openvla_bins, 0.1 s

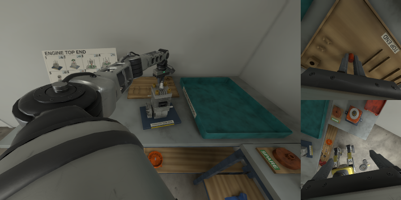R 370 60 -33, 0 74 67, 60 53 -59, 110. L 75 -119 746, 0 74 67, -84 36 -40, 16. Base. Head 53 42. Camera 443, 0 -74 -67

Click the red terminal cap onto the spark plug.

128 128 128 128 128 128 255 128 123 123 128 131 130 22 128 128 128 128 128
